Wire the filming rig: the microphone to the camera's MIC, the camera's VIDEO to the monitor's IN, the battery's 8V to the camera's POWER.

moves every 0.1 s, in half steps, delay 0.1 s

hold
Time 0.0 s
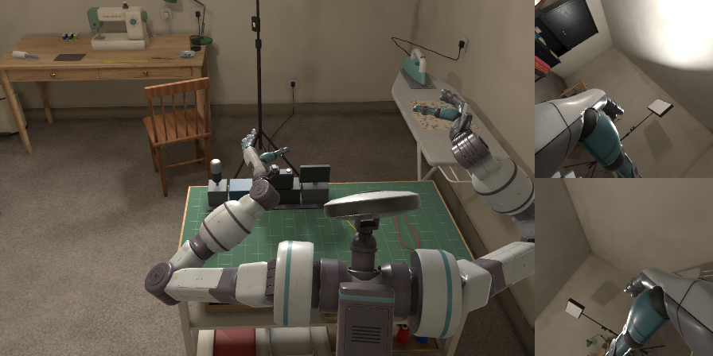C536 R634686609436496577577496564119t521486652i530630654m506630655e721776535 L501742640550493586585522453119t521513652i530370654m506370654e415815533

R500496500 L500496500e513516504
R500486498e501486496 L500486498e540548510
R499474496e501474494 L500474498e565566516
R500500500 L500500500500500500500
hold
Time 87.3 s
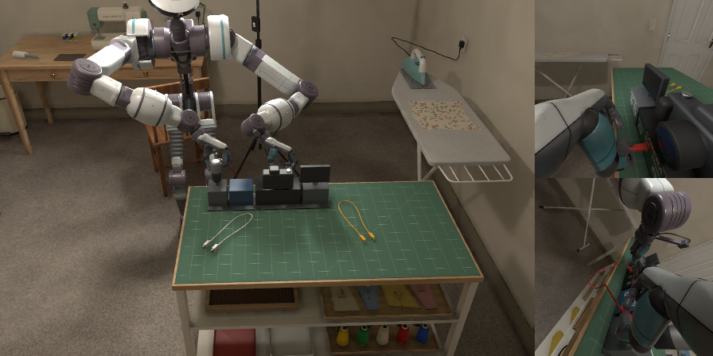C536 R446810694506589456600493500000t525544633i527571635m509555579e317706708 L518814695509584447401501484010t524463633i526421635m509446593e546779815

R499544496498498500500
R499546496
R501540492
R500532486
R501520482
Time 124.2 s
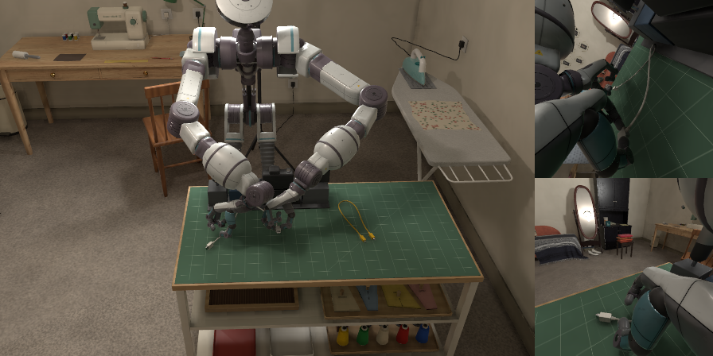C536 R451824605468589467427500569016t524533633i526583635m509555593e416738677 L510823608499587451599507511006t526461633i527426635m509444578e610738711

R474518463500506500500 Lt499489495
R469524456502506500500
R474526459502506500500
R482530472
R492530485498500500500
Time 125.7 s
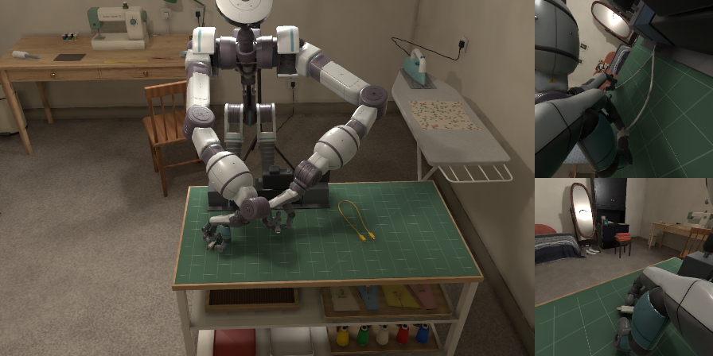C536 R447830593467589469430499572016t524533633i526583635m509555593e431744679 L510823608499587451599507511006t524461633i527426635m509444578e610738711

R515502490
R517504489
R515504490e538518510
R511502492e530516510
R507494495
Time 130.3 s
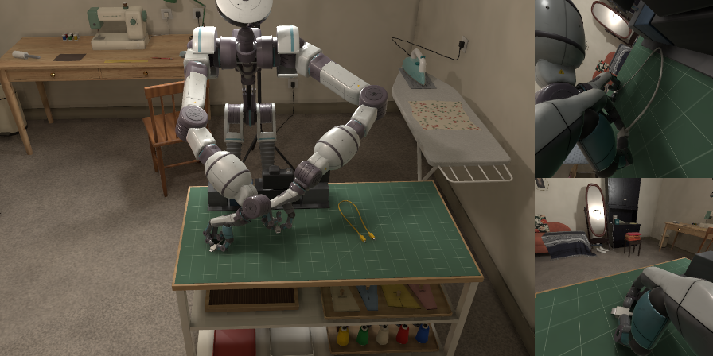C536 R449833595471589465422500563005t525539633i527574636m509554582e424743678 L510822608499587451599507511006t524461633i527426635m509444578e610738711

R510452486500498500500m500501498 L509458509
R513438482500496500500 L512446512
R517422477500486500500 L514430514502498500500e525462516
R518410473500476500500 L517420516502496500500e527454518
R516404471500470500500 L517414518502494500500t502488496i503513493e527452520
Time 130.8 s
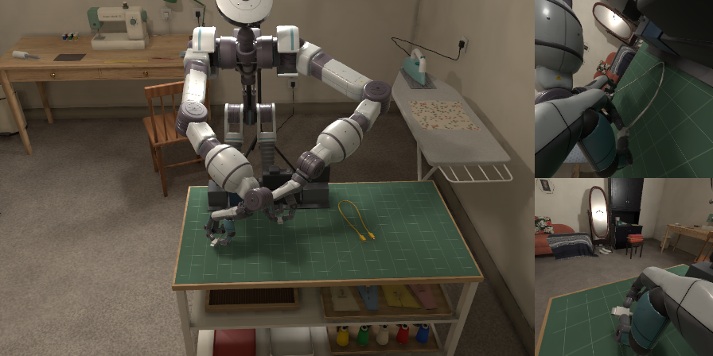C536 R451821591473589464420500559005t525539633i527574636m509555579e424736677 L512812610500587451599507512006t524461633i527426635m509444578e614732714

R516404471500468500500 L517416518502494500500t501489496i502512493e526458522
R518404471500468500500 L517414518502494500500e524460523
R520404471500468500500 L519414515502494500500e521460521
R520404471502470498500 L517418518502494500500i502512494
R518404471502470498500 L519418515502494500500t502487495i503514492
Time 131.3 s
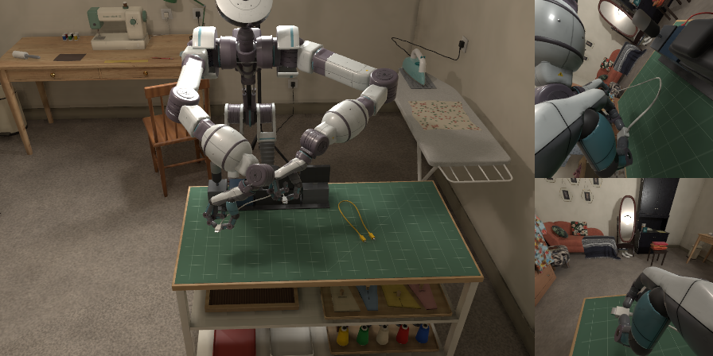C536 R456796583484589458406500535005t525539633i527574636m509555579e417719675 L516789614502587451598507517006t524461633i527426635m509444578e621721719

R516402469500470498500 L519414515502494500500t502489496i503512494
R518404471500468500500 L517414518t502487495i503514492e515462520
R520404469500468500500 L517416518502496498500t502490496i502512493
R519404467500468500500 L519416517502494498500
R519406467500470498500 L521418519502494500500i501512494
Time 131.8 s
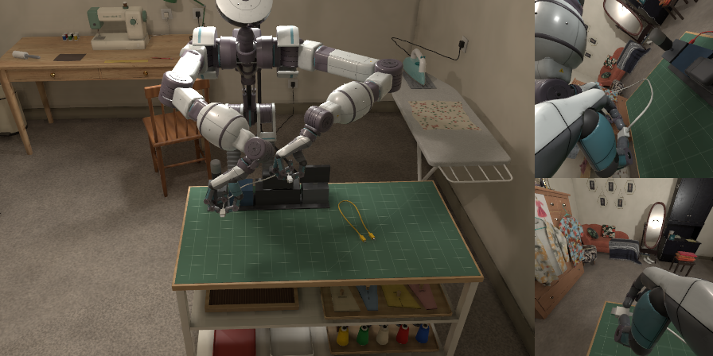C536 R461774577495590456401500511005t525539633i527574636m509555579e413703676 L521770618504588452598507521005t524461633i528426635m509444578e626713725

R521408466500470498500 L521418519502494500500e513468522
R520418469500472498500 L519428517502494500500t501489496e513468522
R518432473498476500500 L516438514502496500500t502486495i503514492
R513448478498482500500 L512456512502498500500t501489496i502512494
R509464482500488498500 L509466507502498500500
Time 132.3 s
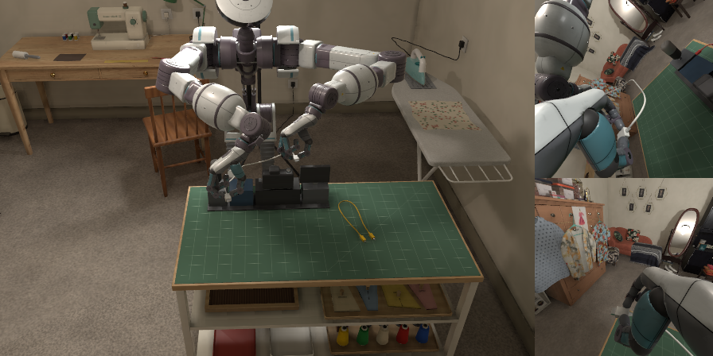C536 R467750568508590457401501484005t525539633i527574636m509555579e412692678 L526749624507588454596506526006t524461633i527426635m509444578e629706731

R504480489500494498500 L507484503
hold
R500500500498498500500
hold
hold
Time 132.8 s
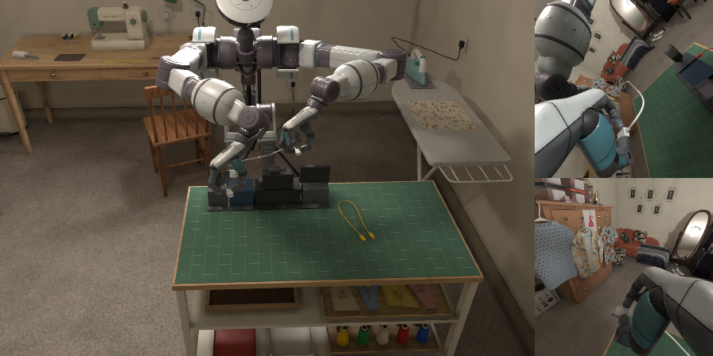C536 R468745565511590457402501478005t525539633i527574636m509555579e411690678 L528745625508589454596505527006t524461633i527426635m509444578e630704732

hold
B498502499
L500500500 B495505497
B492510495
B488515493
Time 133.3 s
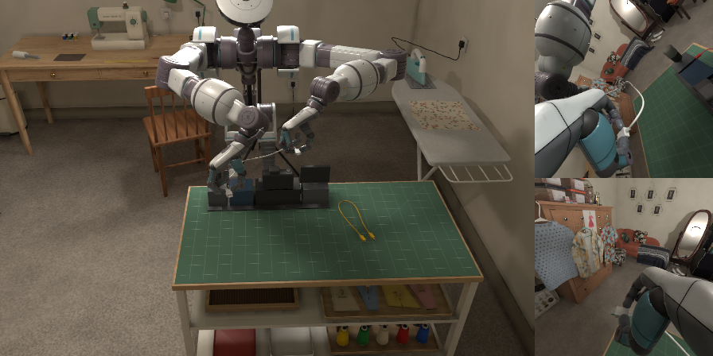C536 R468746566511590457402501478005t525539633i527574636m509555579e411690679 L527745625508589455596505527006t524461633i527426635m509444578e630704732

B484519491
B480523488
B478526486
B475530485
B473533484
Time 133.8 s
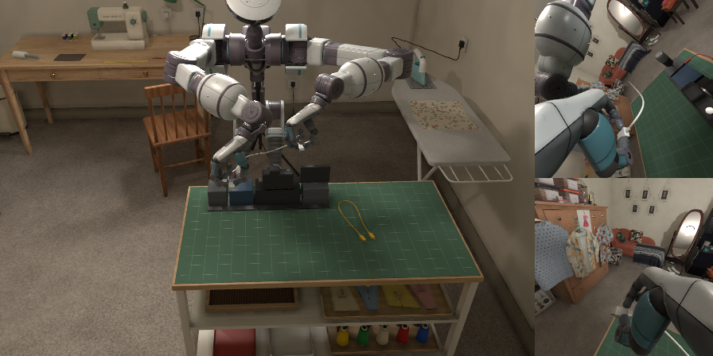C536 R470745576509590457402501482005t525539633i527574636m509555579e417690690 L531744633506589454597505523006t524461633i527426635m509444578e637704735

B470535482
B469537481
B467539480
Rt503525487i505476484m500501499 B466541479
B465542479
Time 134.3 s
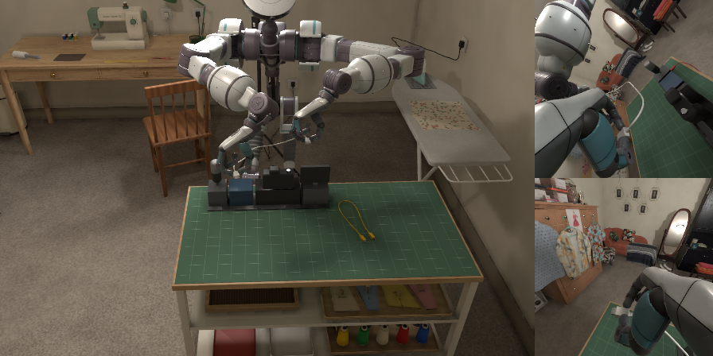C536 R473745591506590456401501488005t525539633i527574636m509555579e427690709 L538744644503589454598505517006t524461633i527426635m509444578e650704740

B466542479
B466541479
B466540479
B467539480
B469538481
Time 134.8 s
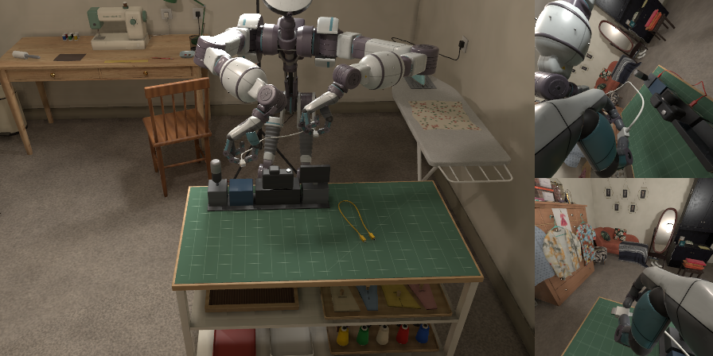C536 R478745611503590456400501496006t525539633i527574636m509556578e441690731 L547745658499589454599505509006t524461633i527426635m509444578e665704745

B471535483
B473532484
B475529485
B478526487
B481522489
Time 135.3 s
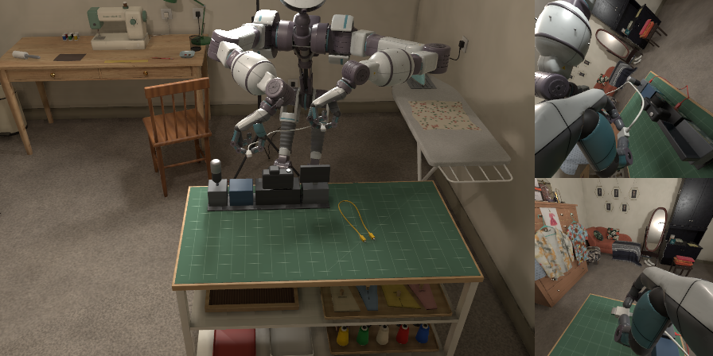C536 R483745625500590456400501502006t525539633i527574636m509556578e454690747 L555744669497589454600505503006t524461633i527426635m509444578e678704748

B485518491
B489514493
B492510495
hold
hold
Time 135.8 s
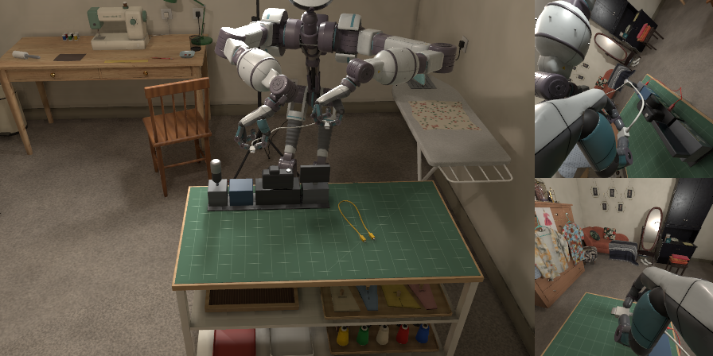C536 R486745632499590456400501504006t525539633i527574636m509556578e460690755 L559744673495589454600505500006t524461633i527426635m509444578e685704749

hold
hold
L500500500
hold
hold
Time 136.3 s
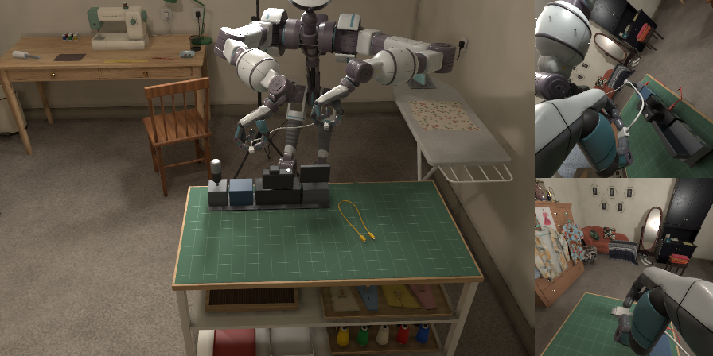C536 R485745631499590456400501505006t525539633i527574636m509556578e460690756 L558745673496589454600505500006t524461633i527426635m509444578e685704749

hold
hold
R500502502 L500502502
R509506519 L511506508
R518514540 L523512517
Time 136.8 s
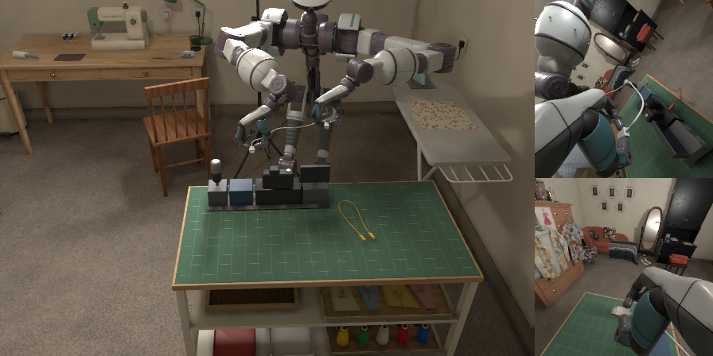C536 R485745632499590456400501504006t525539633i527574636m509556578e460690756 L558745673495589454600505500006t524461633i527426635m509444578e685704749

R527520559 L534518525
R531526572 L539522533500498502500
R537530583 L548528537
R540534591502502500500 L552530539
R545536594 L555532540500498500500t501488495i503513492
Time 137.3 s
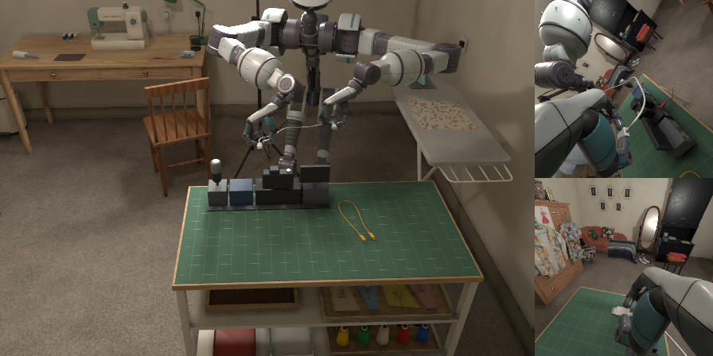C536 R493751649499589455400501504006t525539633i527574636m509556578e452689760 L568750681495589454600506502006t524461633i527426635m509444578e693708757

R545536596 L555532540
R543536597 L555532542t501489496i502512493
R543536595e491498505 L555530540500500502500t501487495i502514492
R545538594e503472506 L553534541500498502500t501489496i502512493
R545538594502502502500e512466502 L550536539e538508561
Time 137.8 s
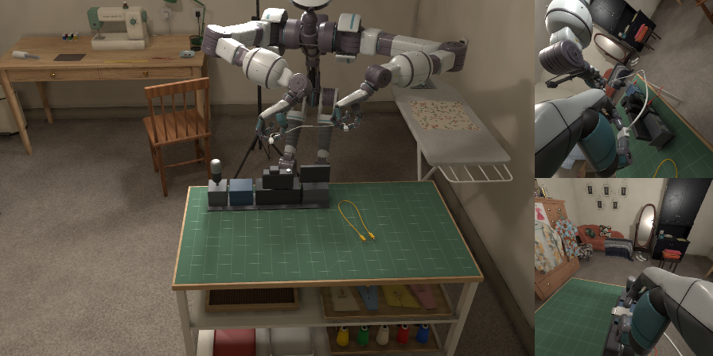C536 R504760673498589455400501505006t525539633i527574636m509556578e445689763 L582758691495588453600507503006t524461633i527426635m509444578e705712772

R545540594e522460501 L548542535e533506556
R544546590e523474494 L543546528500498500500
R539564581 L538564523
R534578566 L531570516500498502500
R529594546504502499500 L523578507
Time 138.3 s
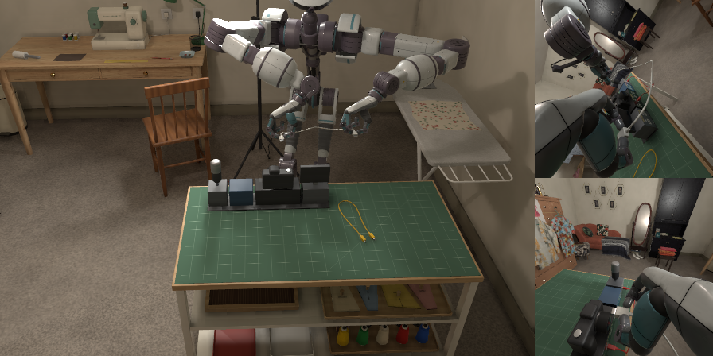C536 R515773696497589454400500506006t525539633i527574636m509556578e450683762 L593771699495588453600507504006t524461633i527426635m509444578e713715785

R525602529 L516582502
R518608511 L512582498500498500500
R514610500 L510578499
R513610494e527584478 L512572496t502488495i503513492
R515606494e526582482 L516570498i503513493
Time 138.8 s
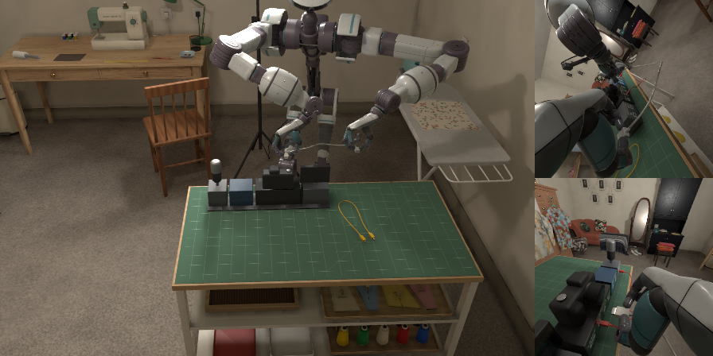C536 R520799700497590456400500507006t525539633i527574636m509556578e455699756 L597791699495588453600508506006t524461633i527426635m509444578e714718788

R515598494500500500500 L516566496t501489496i502512493
R515584492 L514556496
R515568492 L516546498
R517550491 L518532497
R515532492 L514520498
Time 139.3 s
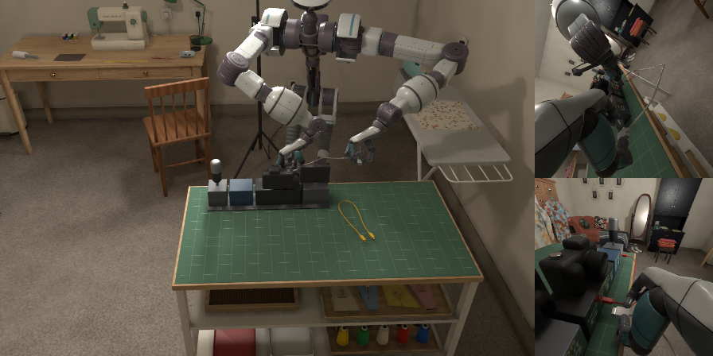C536 R524821698496590456400499507006t525539633i527574636m509556578e462717752 L601806698495588453600508505006t524461633i527426635m509444578e714721787

R511524494 L510514499
L506508499
hold
R500500500
hold
hold
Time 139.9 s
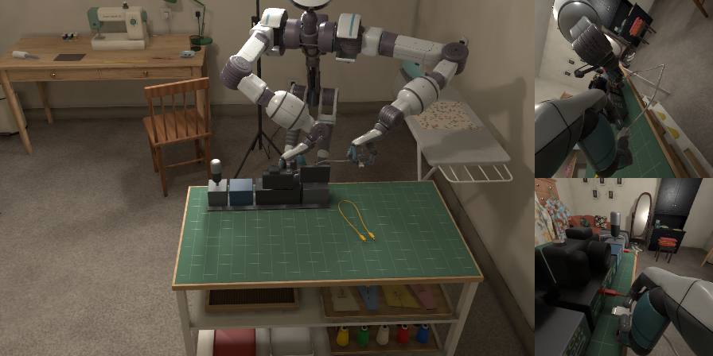C536 R526825697497590456400500507006t525539633i527574636m509556578e466721751 L603808697495588453600508506006t524461633i527426635m509444578e714721787

R500500490
R501498478500498500500
R502498471
R502500473500498500500
R501500478t503527486i506474484
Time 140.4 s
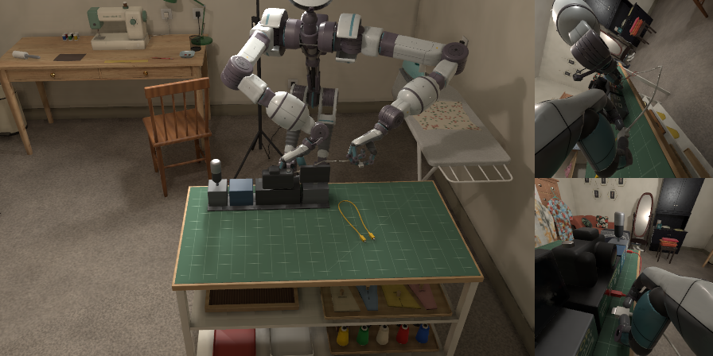C536 R526825693497590456400500506006t525539633i527574636m509556578e467720751 L603808697495588453600508506006t524461633i527426635m509444578e714721787

R499500480
R500498484
R500500486
R500500486
hold
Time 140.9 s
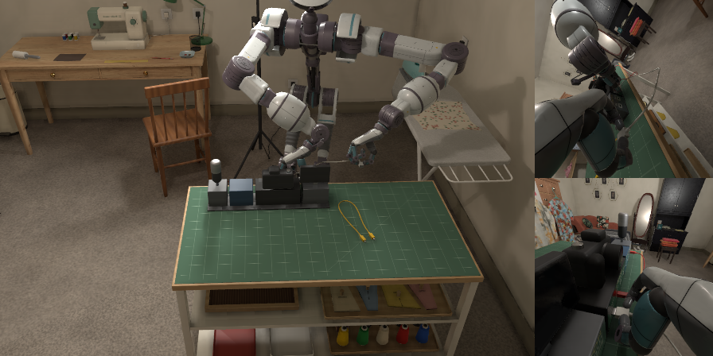C536 R526825689497590456400499506006t525539634i527574636m509556578e468721750 L603808698495588452600508506006t524461633i527426635m509444578e714721787

hold
R499504504
R496504517
R496504529
R499500531
R500498526
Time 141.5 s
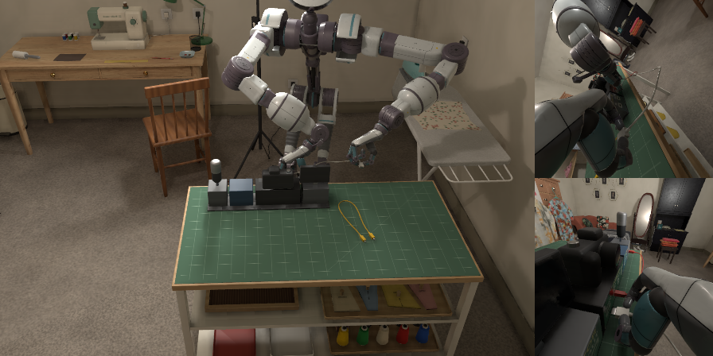C536 R526825692497590456400499506005t525539634i527574636m509556578e467721751 L603808697495588453600508506006t524461633i527426635m509444578e714721787

R501500518
hold
R500500502
hold
hold
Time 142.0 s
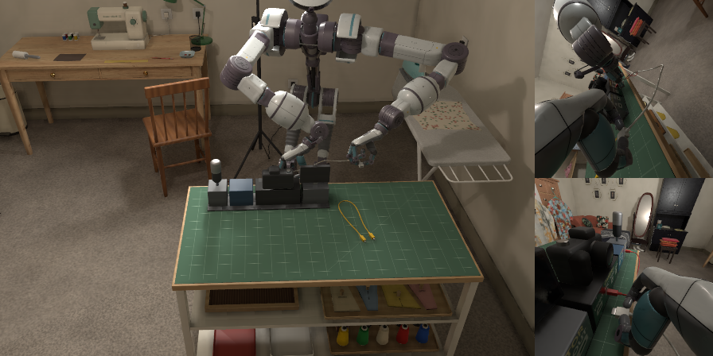C536 R526825696497590456400500506005t525539634i527574636m509556578e466721751 L603808697495588453600508506006t524461633i527426635m509444578e714721787

R500498490498502500500
R499496482496504501500
R500498476496506501500
R501500478
R501500480
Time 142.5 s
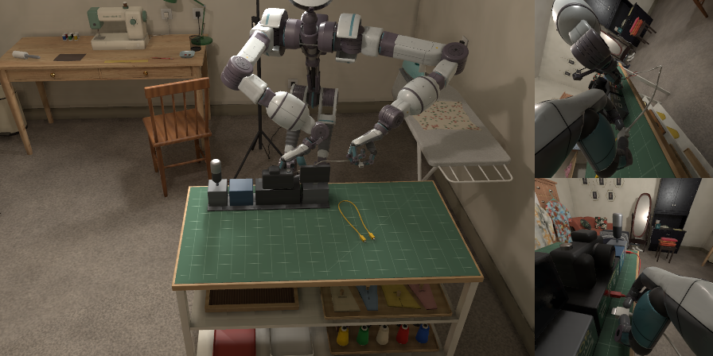C536 R526824693496589454400499508005t525539634i527574636m509556578e467721751 L603808697495588453600508506006t524461633i527426635m509444578e714721787

R499498482
R500498484
R500500488
R501500492
hold
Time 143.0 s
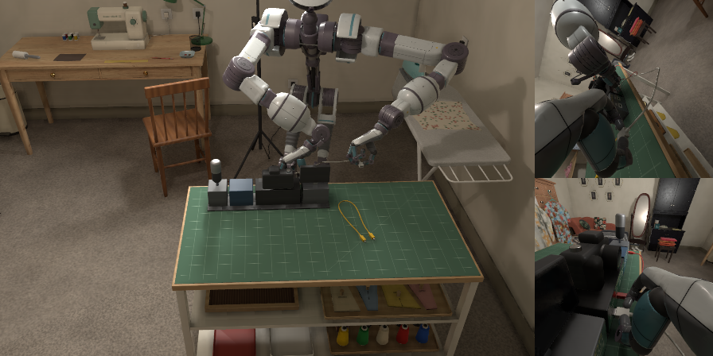C536 R526824689495589454400499509005t524540634i527574636m509556578e469721750 L603808698495588452600508506006t524461633i527426635m509444578e714721787

hold
hold
hold
hold
R499502494499500494500
